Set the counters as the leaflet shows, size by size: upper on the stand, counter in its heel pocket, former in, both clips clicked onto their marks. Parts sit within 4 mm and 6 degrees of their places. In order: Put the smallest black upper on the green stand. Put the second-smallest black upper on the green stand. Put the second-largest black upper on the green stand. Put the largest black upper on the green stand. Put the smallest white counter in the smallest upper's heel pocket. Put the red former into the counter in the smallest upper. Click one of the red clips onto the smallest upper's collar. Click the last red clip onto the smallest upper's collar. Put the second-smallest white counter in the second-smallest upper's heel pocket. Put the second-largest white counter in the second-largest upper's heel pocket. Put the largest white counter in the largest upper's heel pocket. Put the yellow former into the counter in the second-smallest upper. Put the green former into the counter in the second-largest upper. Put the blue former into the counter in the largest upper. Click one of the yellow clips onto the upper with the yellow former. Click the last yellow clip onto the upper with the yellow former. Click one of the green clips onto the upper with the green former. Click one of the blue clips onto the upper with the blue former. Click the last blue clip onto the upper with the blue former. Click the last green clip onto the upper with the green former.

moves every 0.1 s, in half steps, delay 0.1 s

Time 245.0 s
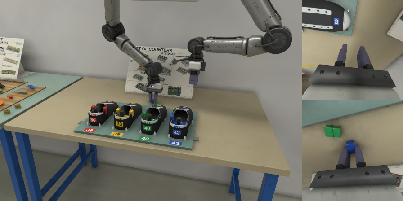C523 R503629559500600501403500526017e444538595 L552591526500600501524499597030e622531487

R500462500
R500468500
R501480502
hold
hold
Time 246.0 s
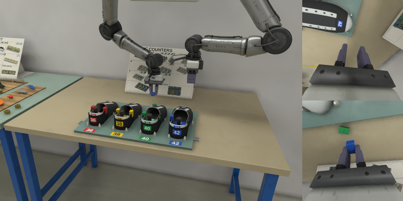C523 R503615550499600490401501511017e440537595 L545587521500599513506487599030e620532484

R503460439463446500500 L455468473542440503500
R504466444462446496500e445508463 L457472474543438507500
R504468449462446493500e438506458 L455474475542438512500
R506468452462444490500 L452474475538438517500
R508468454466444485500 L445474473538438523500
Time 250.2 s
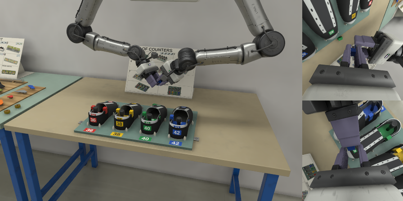C523 R505590520555571456437500422030e404536565 L512586513445571543444430544014e618536491

R467466523504500505500 L546520440487490485500
R447478524516500518500 L549538429479482473500
R426492524527500532500 L550546420475474461500
R419506519535500544500 L550544417472470453500
R422518517542500551500 L550536414471468448500
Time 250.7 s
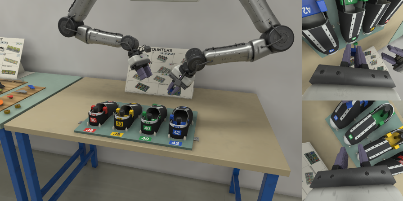C523 R490585525539587469437500422030e395530563 L525594495461590521421456542014e622533491

R424524513545500556500 L555524411473468447500
R421526510544500552500e505514454 L555518411478470450500
R427524507534500539500e496502464 L546526421485476461500
R440522504522500526500 L533538440491484474500
R466514506 L519548470494492484500
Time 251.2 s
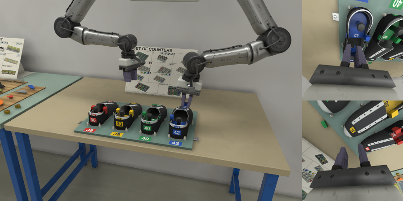C523 R472590528504600497437500422030e395531556 L537600476494600501404494527014e619535489

R487506500 L509548489498496491500
L502530499
L500510500
hold
hold
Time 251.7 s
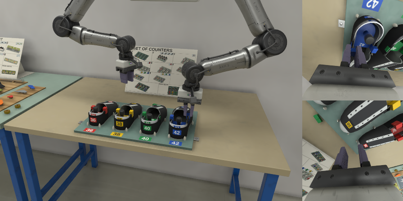C523 R470592528501600500437501422030e394530555 L539608473500600499403500524014e615537489

hold
hold
L500508500497500500500
L501516502494500500500
L500520503
L500522500
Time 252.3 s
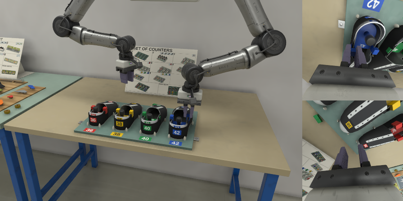C523 R470592528501600500437501422030e394530555 L539610474500600497403501524014e615537489

L500524497
L500524500
L500524500
L500524500
L500524500
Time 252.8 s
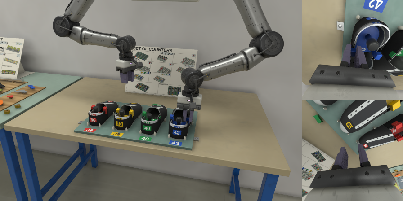C523 R470592528501600500437501422030e394530555 L539615473500600497403500524014e613538490

L500524500
hold
hold
L500514500500498500500
L500504500e500498494
L500500500
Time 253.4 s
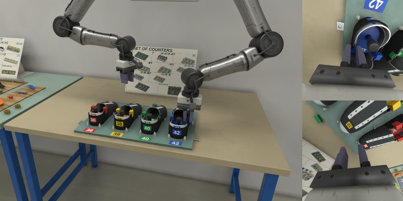C523 R470592528501600500437501422030e394530555 L539615473500600497403500524014e613538490

L500494500
hold
L499494498
R500500500
hold
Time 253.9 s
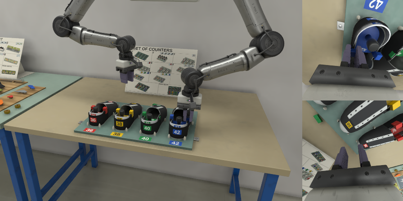C523 R470592528501600500437501422030e394530555 L539614473500600497403501523014e614538490

hold
L500498500
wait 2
L500504500
L500510500
L500508500
hold
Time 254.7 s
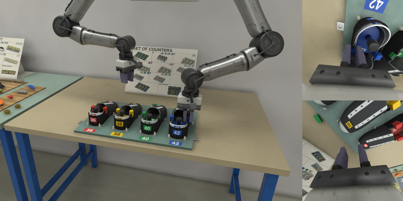C523 R470592528501600500437501422030e394530555 L539615473500600497403500523014e613538490

hold
L500504500500500500510
L500504500500500500509
hold
L500504500
hold
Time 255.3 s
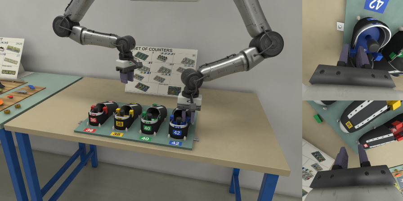C523 R470592528501600500437501422030e394530555 L539616473500600497403500523024e613538490

hold
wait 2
L500480500
L498458504500500500518
L490446522500502500500
L481448545
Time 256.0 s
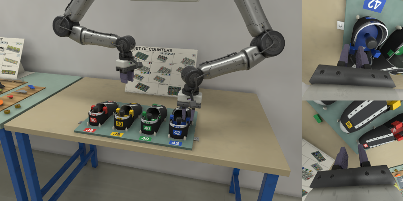C523 R470592528501600500437501422030e394530555 L539610474499600497403500523023e615537490

L470458573500504500500
L464470589502506499500e479520528
L459480596502510499500
L457486597502510499500
L459492599502512499500
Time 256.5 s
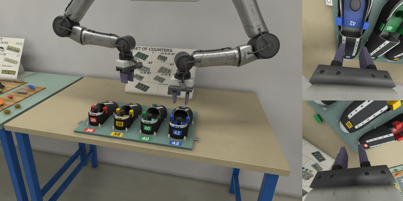C523 R470592528501600500437501422030e394530555 L530601494500600497404500529041e609542498

L459496599502514499500
L459500596500514500500e457526542
L460504598503514500500e454524542
L460510598503514500500e453522546
L460516598502512499500e451518550
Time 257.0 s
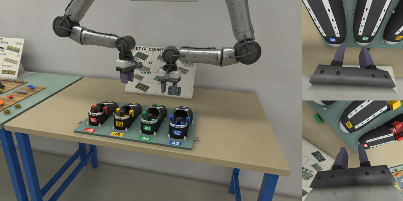C523 R470592528501600500437501422030e394530555 L520601517500600498408501539041e600548507

L459526596502510499500e449516552
L462536591500508500500e450512549
L467552576501506502500
L476566558501506502500
L487566535
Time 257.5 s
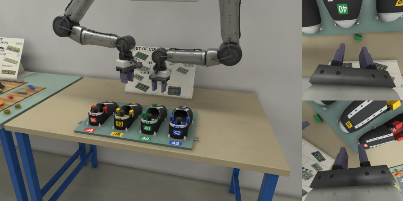C523 R470592528501600500437501422030e394530555 L509611542500600499412501548041e585552521

L495554512
L500532500
hold
hold
hold
